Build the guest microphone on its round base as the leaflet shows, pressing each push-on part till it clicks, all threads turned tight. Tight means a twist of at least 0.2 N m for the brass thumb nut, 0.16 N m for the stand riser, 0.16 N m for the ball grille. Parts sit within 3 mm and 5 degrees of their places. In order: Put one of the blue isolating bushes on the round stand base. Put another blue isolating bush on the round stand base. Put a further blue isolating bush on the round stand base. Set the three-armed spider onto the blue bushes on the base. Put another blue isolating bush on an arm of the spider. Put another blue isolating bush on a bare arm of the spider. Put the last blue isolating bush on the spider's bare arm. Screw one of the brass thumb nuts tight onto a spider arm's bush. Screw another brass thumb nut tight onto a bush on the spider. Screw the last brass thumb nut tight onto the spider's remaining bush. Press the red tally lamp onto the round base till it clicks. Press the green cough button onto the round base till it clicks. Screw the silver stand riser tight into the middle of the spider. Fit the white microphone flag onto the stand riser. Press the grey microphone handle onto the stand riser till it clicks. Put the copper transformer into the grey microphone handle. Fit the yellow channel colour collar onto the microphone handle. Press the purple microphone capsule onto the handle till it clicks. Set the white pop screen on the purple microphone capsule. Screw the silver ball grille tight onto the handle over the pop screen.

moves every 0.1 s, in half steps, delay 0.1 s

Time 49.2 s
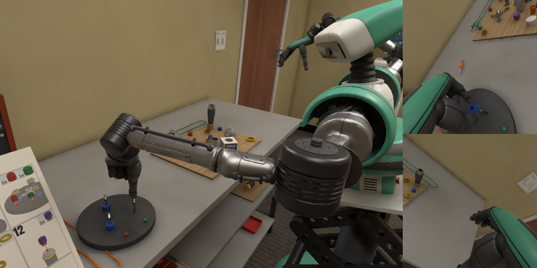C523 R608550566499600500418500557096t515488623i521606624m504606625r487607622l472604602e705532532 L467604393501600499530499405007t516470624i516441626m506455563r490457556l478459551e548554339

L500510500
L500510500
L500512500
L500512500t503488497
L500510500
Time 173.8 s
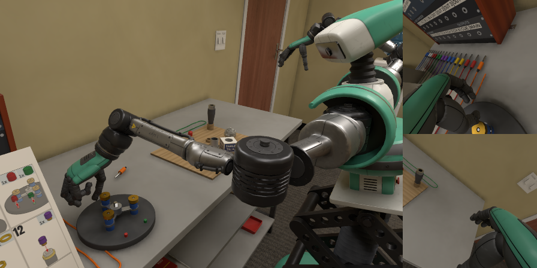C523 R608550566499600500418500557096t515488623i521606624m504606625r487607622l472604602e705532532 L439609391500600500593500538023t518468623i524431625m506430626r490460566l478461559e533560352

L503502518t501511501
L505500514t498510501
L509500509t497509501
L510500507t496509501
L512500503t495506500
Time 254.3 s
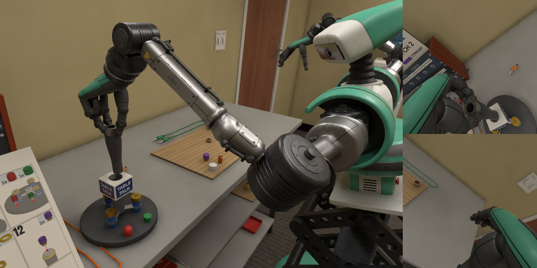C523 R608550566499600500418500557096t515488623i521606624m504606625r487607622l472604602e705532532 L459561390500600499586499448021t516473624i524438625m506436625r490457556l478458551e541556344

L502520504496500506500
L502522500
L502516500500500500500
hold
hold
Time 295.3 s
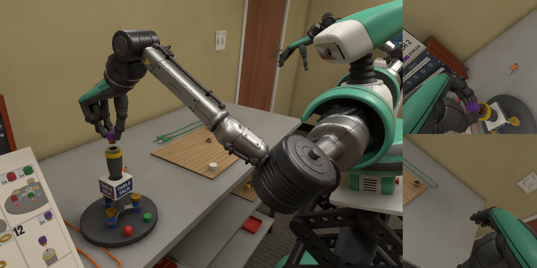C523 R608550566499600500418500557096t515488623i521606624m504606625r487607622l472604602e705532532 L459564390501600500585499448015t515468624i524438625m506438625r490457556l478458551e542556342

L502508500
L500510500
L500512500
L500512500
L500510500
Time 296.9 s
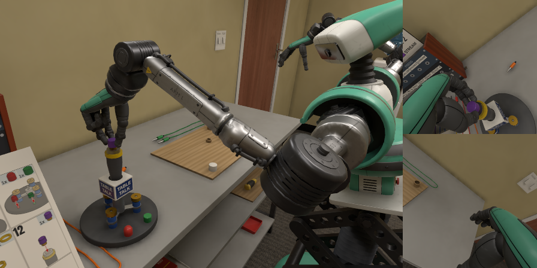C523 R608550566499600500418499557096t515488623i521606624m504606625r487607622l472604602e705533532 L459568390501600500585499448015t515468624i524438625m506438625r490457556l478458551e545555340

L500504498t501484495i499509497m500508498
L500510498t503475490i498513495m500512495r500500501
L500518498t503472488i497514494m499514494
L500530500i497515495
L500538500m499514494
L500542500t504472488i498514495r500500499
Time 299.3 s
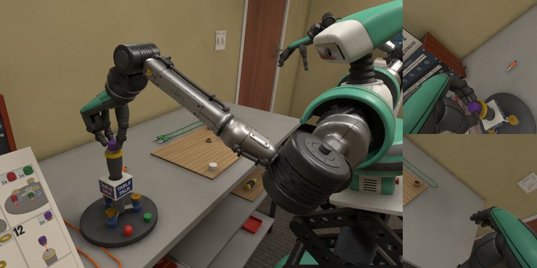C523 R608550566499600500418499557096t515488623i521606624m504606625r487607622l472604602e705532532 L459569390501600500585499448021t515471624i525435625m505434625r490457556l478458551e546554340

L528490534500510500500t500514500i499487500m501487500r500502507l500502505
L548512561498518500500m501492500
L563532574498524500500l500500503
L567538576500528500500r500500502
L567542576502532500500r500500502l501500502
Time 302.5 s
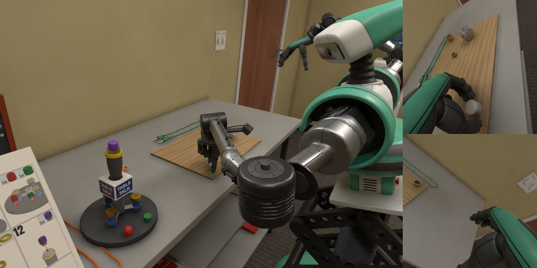C523 R608550566499600500418500557096t515488623i521606624m504606625r487607622l472604602e705532532 L519619455500600499502499400037t515480624i524428625m506428625r490459566l479461559e536569349

Lt500496500i500505500m500505500
Lt500496500i500505500m500505500
Lt500496500i500505500m500505500
Lt500496500i500505500m500505500
Lt500501500i500506500m500505500
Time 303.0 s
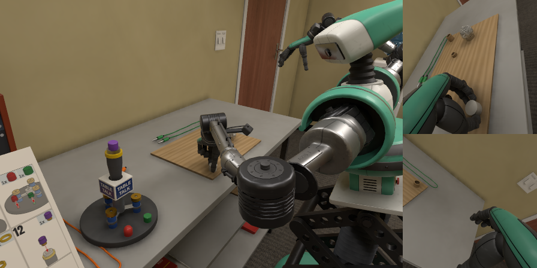C523 R608550566499600500418500557096t515488623i521606624m504606625r487607622l472604602e705532532 L519619455500600499502499400025t515475624i524435626m506435625r490459566l479461559e536569350

Lt500497499i500501499m500501499
Lt501491498i499502499m500502499r500500498l500500498
L500496500t501488498r500500497l501500497
L500484500500498500500i499504499m500503499
L498466496500496500500m500504498r500500497l501499497
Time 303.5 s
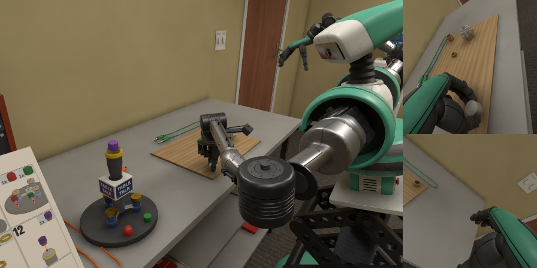C523 R608550566499600500418500557096t515488623i521606624m504606625r487607622l472604602e705532532 L519619455500600499502499400022t515474624i524437626m506437625r490459564l479461558e536569350

L483448481500490500500t500492498i499506498m500505498r500500497
L464436464500484500500l500499498
L449432449500478500500r500500497l500500498
L442438441500476500500
L438442438500474500500i500504499r500499497l500499498
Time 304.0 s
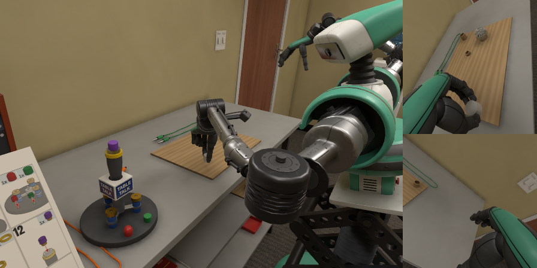C523 R608550566499600500418500557096t515488623i521606624m504606625r487607622l472604602e705532532 L512606448500600499513499401022t515474624i523437625m507437625r490459560l479460554e539563345

L436444436500472500500
L436444436500470500500
L438446436500468500500r499499498l500499499
L438446436500466500500
L438446436498466500500
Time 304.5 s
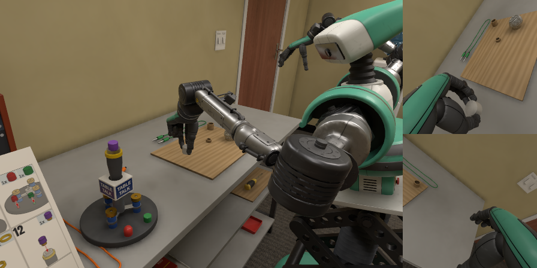C523 R608550566499600500418500557096t515488623i521606624m504606625r487607622l472604602e705532532 L496591432500600500538500408022t515474624i524437625m507437625r490458557l478459552e547553339

L436446436498468500500
L438446434498468500500
L440446434500468500500
L440444434500468500500
L440444436498470500500
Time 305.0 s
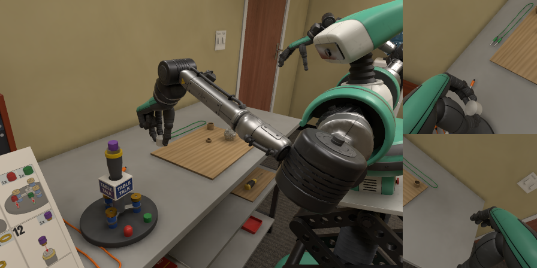C523 R608550566499600500418500557096t515488623i521606624m504606625r487607622l472604602e705532532 L480577415501600500564499423022t515474624i524437625m507437625r490458556l478458551e550551338

L440444436498472500500
L442444435500472502500
L442446433500474502500
L448458437498480500500
L455474447498484500500
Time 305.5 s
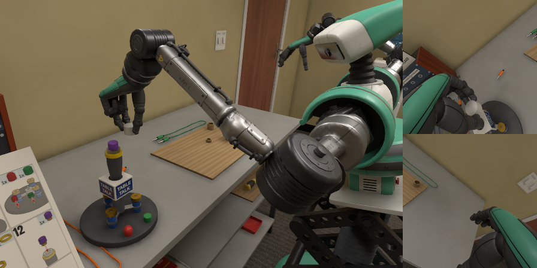C523 R608550566499600500418499557096t515488623i521606624m504606625r487607622l472604602e705532532 L464562398500600501582500442022t515474624i524437625m507437625r490458556l478458551e543556342

L472498470
L489516491
L500516500
hold
hold
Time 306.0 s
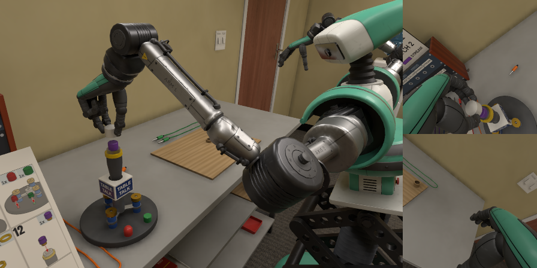C523 R608550566499600500418499557096t515488623i521606624m504606625r487607622l472604602e705532532 L458561391501600500585499448022t515474624i524437625m507437625r490458556l478458551e540558345

L500502500
hold
hold
hold
L500504500
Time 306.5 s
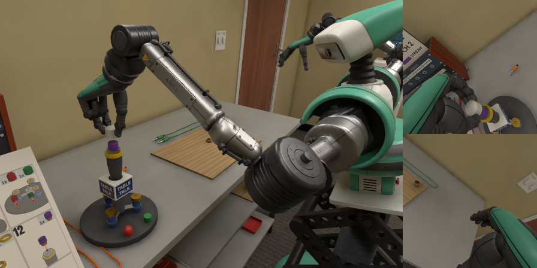C523 R608550566499600500418500557096t515488623i521606624m504606625r487607622l472604602e705532532 L458562391500600500585500448022t515474624i524437625m507437625r490458556l478458551e540558344

L502508498
L502510498
L502510498
L500512500
L500512500t502491498r500499499
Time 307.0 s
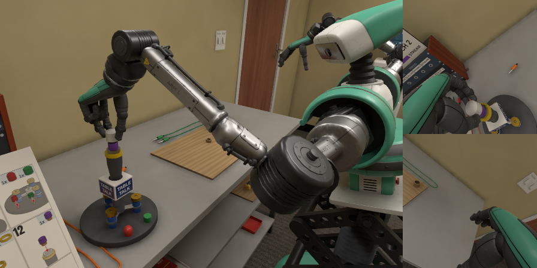C523 R608550566499600500418499557096t515488623i521606624m504606625r487607622l472604602e705532532 L458564390500600500585500448022t515474624i524437625m507437625r490458556l478458551e542557343

L500510500
L500510500
L500512500
L500512500
L502512500
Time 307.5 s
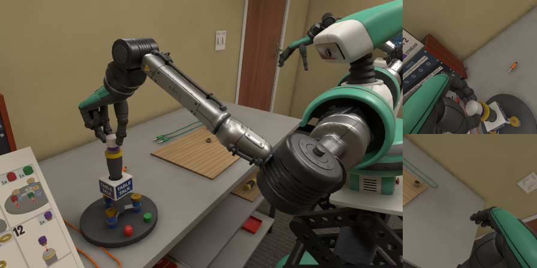C523 R608550566499600500418500557096t515488623i521606624m504606625r487607622l472604602e705532532 L458567390500600500585499448022t516474624i524437625m507437625r490457556l478458551e544555341

L500510500
L500508498
hold
Lt500491498
hold
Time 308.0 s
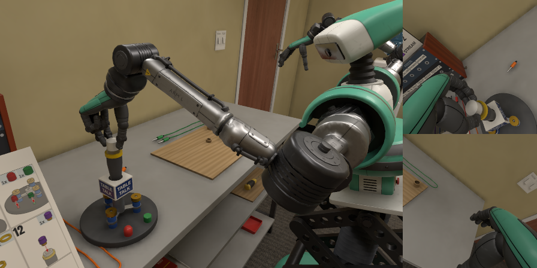C523 R608550566499600500418499557096t515488623i521606624m504606625r487607622l472604602e705532532 L458569390500600500585500448022t516474624i524437625m507437625r490457556l478458551e545554340

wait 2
L500502500t500493499i499503499m500503499
Lt500498500i500501500m500501500
Lt500501500i500499500m500499500
L500498500t500501500i500499500
L500484500t500502500i500498500m500498500
L502470506t500502500i500497500m500497500
L520478533t500505500i500493500m500493500r500501501l500501501
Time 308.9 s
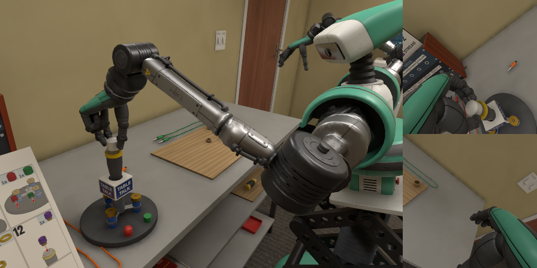C523 R608550566499600500418500557096t515488623i521606624m504606625r487607622l472604602e705532532 L458568390500600500585499448025t516476624i524435625m507436625r490457556l478458551e545555341

L540496564t500510500i500487500m500487500r500501502l500500503
L551512583500504500500t499515500i500484500m500484500r500502506l500502505
L556522589500508500500t499516500i500483500m500483500r500501504l500501503
L556528591500516500500t499510500r500502504l501502505
L556530591500522500500r500502503l501501503
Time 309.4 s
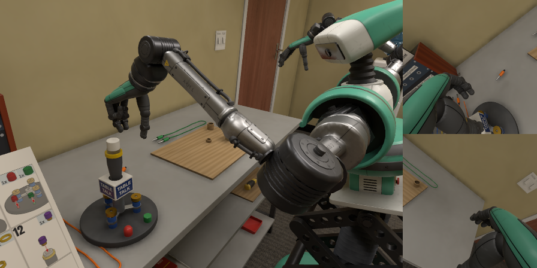C523 R609550566499600500418499557096t515488623i521606624m504606625r487607622l472604602e705532532 L468568406500600499584500446058t515490625i524418626m507418625r490459561l478460555e544555341

L556530589502524498500r500501503l501501503
L556528589502526498500r500500502
L556526589502530500500r500500502e471524524
L556526591500532500500r500500502l500500501e468528530
L556526591500532500500r500499501
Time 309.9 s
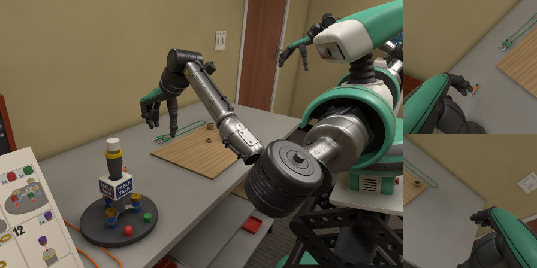C523 R608550566499600500418500557096t515488623i521606624m504606625r487607622l472604602e705532532 L482576429500600499570499428068t515495625i524412626m507412625r490461564l479461559e539560345

L556528591500532500500r500499501
L556526589502534500500
L556524589502536498500
L556526589500536498500
L554524591500534500500
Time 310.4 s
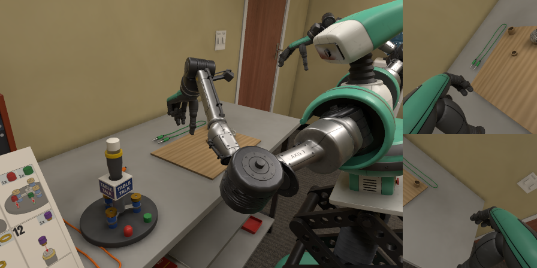C523 R608550566499600500418499557096t515488623i521606624m504606625r487607622l472604602e705533532 L497583453500600499545499411068t515495625i524412626m507412625r490460566l478461560e529570358

L556524591500534500500
L556522591502534500500
L558522591502534500500
L556522591502532500500
L558522591500530500500
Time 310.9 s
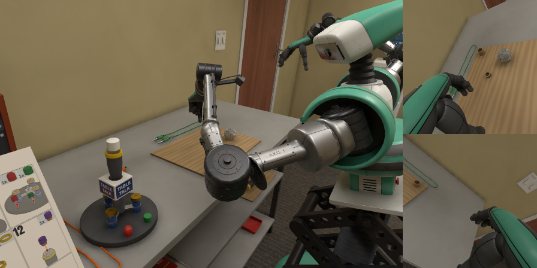C523 R608550566499600500418499557096t515488623i521606624m504606625r487607622l472604602e705533532 L512589476500600499515499401068t515495625i524412626m507412625r490460566l478461560e521579378

L556522589500530500500e491512583
L556522589502528500500e495508582
L556520591502526500500
L558522591502522500500
L556522589502520500500
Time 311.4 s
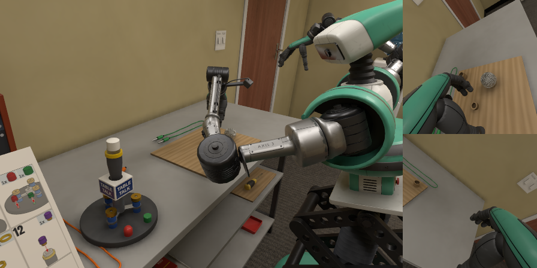C523 R608550566499600500418500557096t515488623i521606624m504606625r487607622l472604602e705533532 L526595500500600499489499401068t515495625i524412626m507412625r490460566l478461560e520582401

L551526581502512500500
L542528568
L525530541
L509528515
L502518502
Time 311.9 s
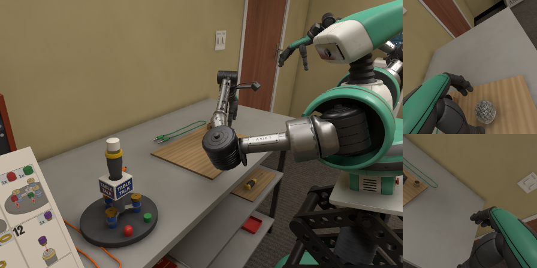C523 R609550566499600500418500557096t515488623i521606624m504606625r487607622l472604602e705533532 L538602519500600499480499402068t515495625i524412626m507412625r490460566l478461560e523585419

hold
L500500498
hold
L500502498t500498500i499502500m500503500
L500522498t500496500i499505500m500505500
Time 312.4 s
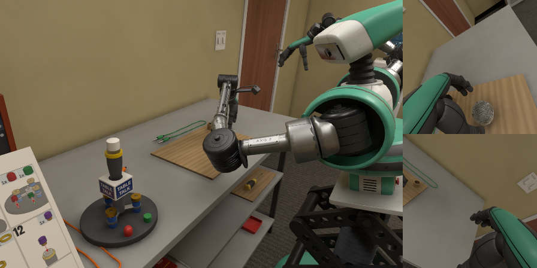C523 R608550566499600500418500557096t515488623i521606624m504606625r487607622l472604602e705533532 L538605519500600500480500402068t515495625i524412626m507412625r490460566l478461560e524586418

L500544496
L500554498t500496500i500504500m500505500
L500548498t500496500i500505500m500505500
L500528500t500496500m500505500
Lt500496500i500505500m500505500
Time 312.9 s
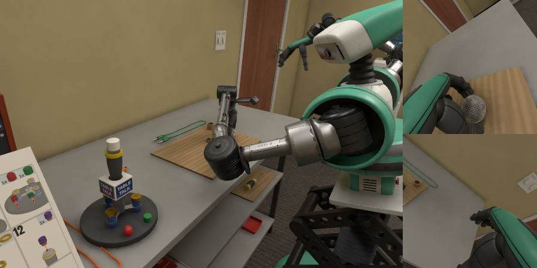C523 R608550566499600500418500557096t515488623i521606624m504606625r487607622l472604602e705533532 L538615519500600499480500402055t515490625i523419626m507420625r490460566l478461560e525590416

L500500500t500496500i500505500m500505500
Lt500496500i500505500m500505500
Lt500496500i500505500m500505500
Lt500499500i500501500m500501500
Lt501494499i500502499m500502499r500500499l501500499
Lt501487498i500504499m500505498r500500497l501500497
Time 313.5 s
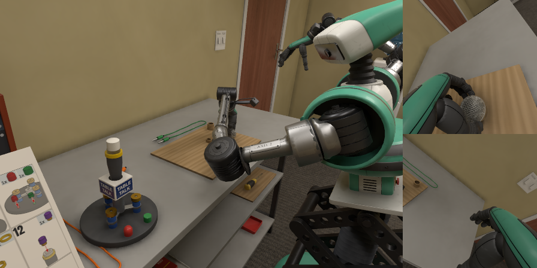C523 R608550566499600500418500557096t515488623i521606624m504606625r487607622l472604602e705533532 L538616519500600500480500402047t515487625i524425626m507425626r490460566l478461560e525591416

Lt501484498i499507499m499507498
Lt501486498r500500497
L500496498t501485498i499509499m500508498r500500497l501499497
L498482496
L493466490500498500500t500485498r500500497
L476458465500492500500i499508499r500500497l500500498e484478471
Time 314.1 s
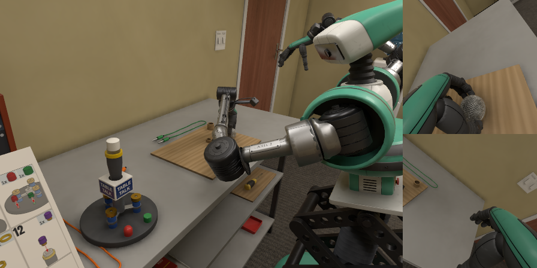C523 R608550566499600500418500557096t515488623i521606624m504606625r487607622l472604602e705533532 L538615518500600500480500402045t515485624i524425625m506425625r490460561l479460555e525591415

L458456436500484500500
L447458417500478500500t501485498r500499497l500500498
L444460411498476500500
L442462409498472500500
L442462409498470500500r499499499l500499499
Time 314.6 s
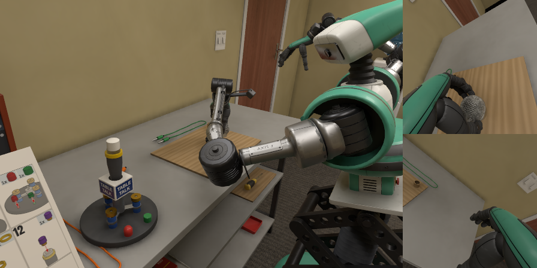C523 R608550566499600500418500557096t515488623i521606624m504606625r487607622l472604602e705533532 L528604503500600500494500400045t515485624i524425626m507425625r490459557l479460552e521586401

L442462409500468500500
L442462409500468498500
L442462409498466498500r500498499l500499499
L442460411498466500500e513464423
L444460411498464500500e518460427
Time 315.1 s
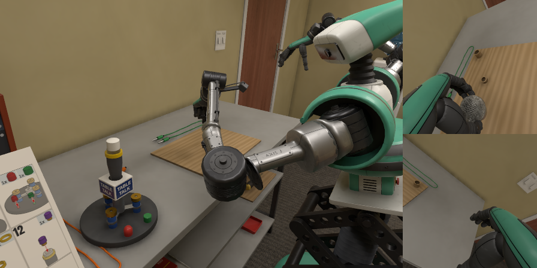C523 R608550566499600500418500557096t515488623i521606624m504606625r487607622l472604602e705533532 L512594479500600500523500403045t515485624i524425626m507425625r490458556l478459551e522580379

L444460409498464500500
L446460409500462500500
L444460411500462500500
L444460411498462500500
L444458411498462500500
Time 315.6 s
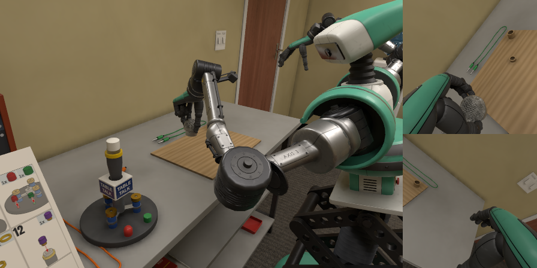C523 R608550566499600500418500557096t515488623i521606624m504606625r487607622l472604602e705532532 L498584456500600500554500416045t515485624i524425626m507425625r490457556l478458551e528571360

L444458411500464500500
L446458411500464500500
L446456409498464500500
L446454411498464500500
L446456411498466500500
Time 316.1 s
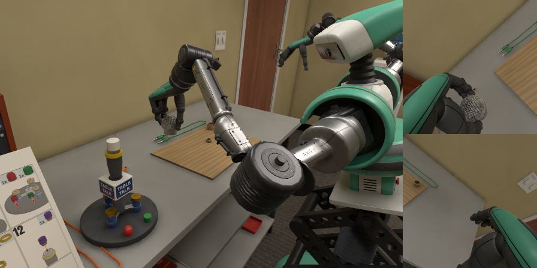C523 R608550566499600500418500557096t515488623i521606624m504606625r487607622l472604602e705532532 L483573432500600500579500438045t515485624i524425626m507425625r490457556l478458551e535563349

L446456411500468500500
L446456411500470500500
L448456411498470500500
L448456411498472500500
L449456413498474502500
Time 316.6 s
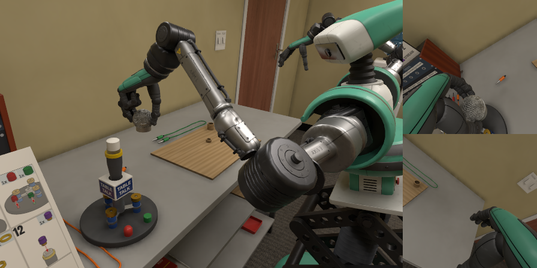C523 R608550566499600500418499557096t515488623i521606624m504606625r487607622l472604602e705532532 L469561409501600500593499463045t515485624i524425626m507425625r490457556l478458551e538559347

L451466419498478502500
L460480428498482500500
L475502455500490500500t502485498
L491518485
L498518498
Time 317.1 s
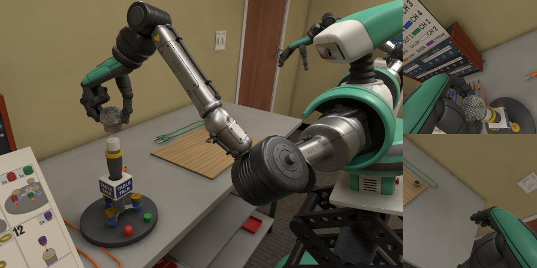C523 R608550566499600500418499557096t515488623i521606624m504606625r487607622l472604602e705532532 L458555390501600501598499480045t515485624i524425626m507425625r490457556l478458551e536559348

hold
hold
hold
hold
L500504500
L500508500
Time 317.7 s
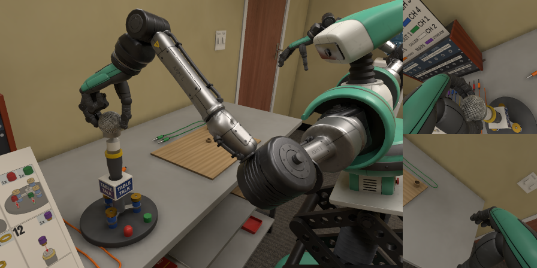C523 R608550566499600500418500557096t515488623i521606624m504606625r487607622l472604602e705532532 L458557390500600500598500480045t515485624i524425626m507425625r490457556l478458551e538559347

L500512500
L500510500
L500512500
L500510500
L502510500
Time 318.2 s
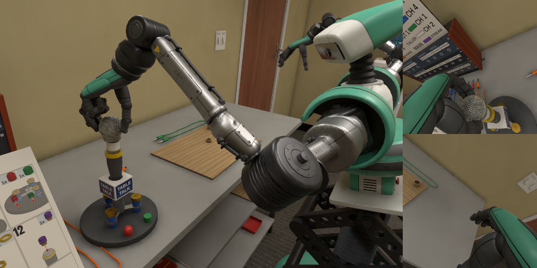C523 R608550566499600500418500557096t515488623i521606624m504606625r487607622l472604602e705532532 L458560390500600500598500480045t515485624i524425626m507425625r490457556l478458551e539558345

L502510500
L500512500
L500512500
L500512500
L502510500
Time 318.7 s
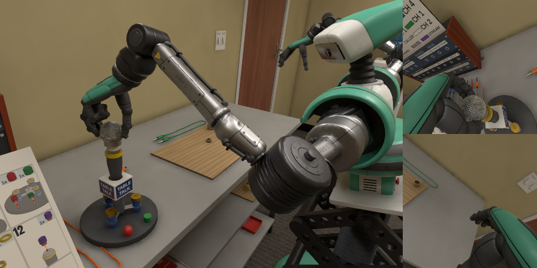C523 R608550566499600500418500557096t515488623i521606624m504606625r487607622l472604602e705532532 L458563390500600500598500480045t515485624i524425626m507425625r490457556l478458551e542557343

L500510500
L498506500
L498504500
L498502498
L502502496
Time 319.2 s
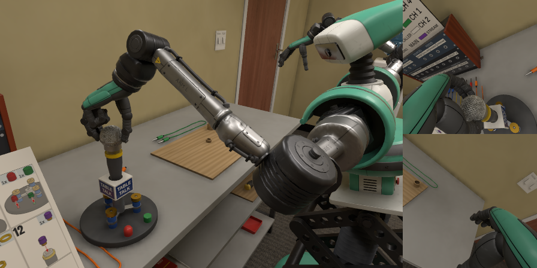C523 R608550566499600500418500557096t515488623i521606624m504606625r487607622l472604602e705532532 L458566390500600500598500480045t515485624i524425626m507425625r490457556l478458551e543556342

hold
L504500500
L504502502
L502502504
L500502504
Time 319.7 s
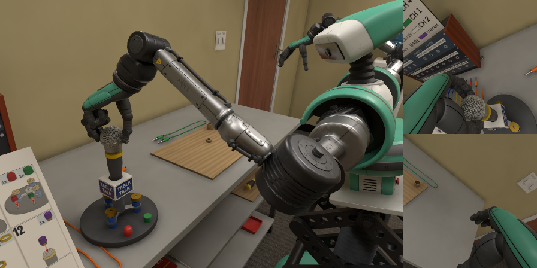C523 R608550566499600500418500557096t515488623i521606624m504606625r487607622l472604602e705532532 L458566390500600500598500480045t515485624i524425626m507425625r490457556l478458551e544556341

L498502502
L498500500
L498500498
L500502498
hold
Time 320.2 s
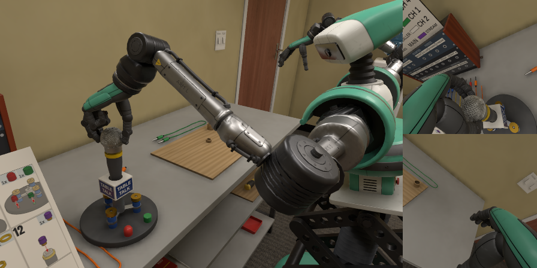C523 R608550566499600500418499557096t515488623i521606624m504606625r487607622l472604602e705532532 L458567390500600500598500480045t515485624i524426626m507426625r490457556l478458551e543556342

L502506500
hold
L500506500
L500500500
Lt500485498i499508498m500507499
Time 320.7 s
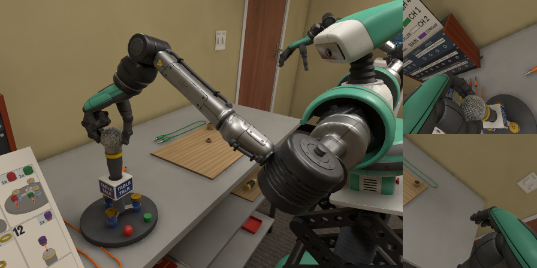C523 R609550566499600500418499557096t515488623i521606624m504606625r487607622l472604602e705532532 L458567390500600500598500480045t515485624i524425626m507426625r490457556l478458551e544555341

hold
hold
hold
hold
L500500500500514500500t500482497i499509498m500508498
L500500500500532500500t500479496i499511498m500509497
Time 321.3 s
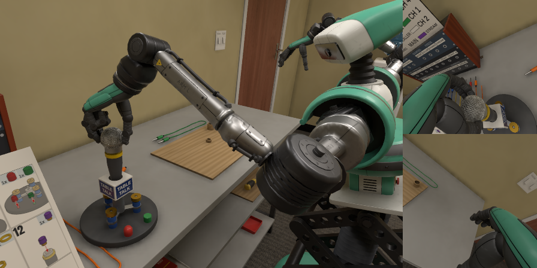C523 R608550566499600500418500557096t515488623i521606624m504606625r487607622l472604602e705532532 L458567390500600500598500480045t515485624i524425625m507426625r490457556l478458551e544555341

L500502500500558500500m500510497
L500502500500580500500
L498500502500592500500
L498500502500594500500
L500500502500592500500
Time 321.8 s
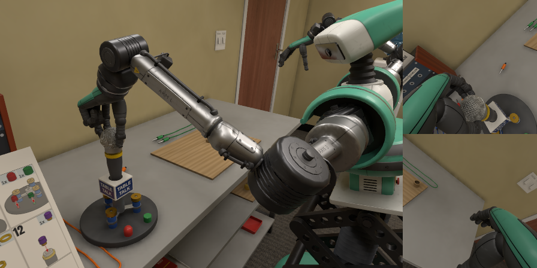C523 R609550566499600500418499557096t515488623i521606624m504606625r487607622l472604602e705532532 L458567390501600500567499426044t515485624i524426625m507426625r490457556l478458551e541558344

L500502500500586502500
L500500502500556502500
L500500502500524500500
hold
hold
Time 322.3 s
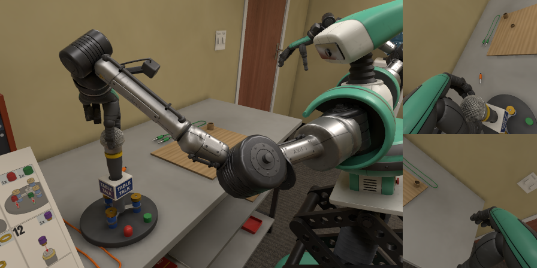C523 R608550566499600500418499557096t515488623i521606624m504606625r487607622l472604602e705532532 L458567391500600500523500403044t515485624i524426625m507426625r490457556l478458551e529563356

hold
hold
L500502500t501489499i499505499m500505499
Lt500499500i500500501m500501500
Lt500501500i500499500m500499500
L498500498500496500500t500501500i500498500m500498500
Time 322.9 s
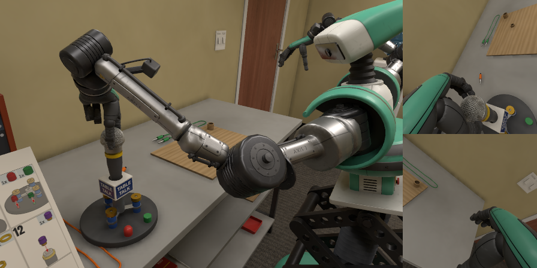C523 R609550566499600500418499557096t515488623i521606624m504606625r487607622l472604602e705532532 L458567391500600500524500403046t515486624i524425626m507425625r490457556l478458551e529562357

L500500496500476500500t500501500i500498500m500498500
L506498500500456500500t500502500i500497500m500497500
L520496527500450500500t500504500i500497500m500497500
L523496549500454500500t500501500i500496500m500496500r500501502l500501501
L474500506500456500500m500497500
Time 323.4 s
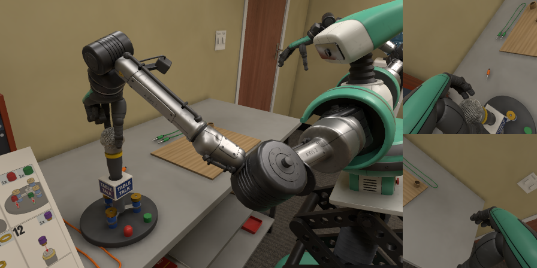C523 R608550566499600500418499557096t515488623i521606624m504606625r487607622l472604602e705532532 L460567394500600499550499414054t515491624i524421625m507422625r490457556l478458551e535562349

L426500444500456500500t500497500l500501501e477504523
L455502419502456500500r500500502l500500501
L518502439500456500500t496491500l501500502
L571496512500456500500t499497500l501502503
L579494583500458500500t500499500r500500502l501501505
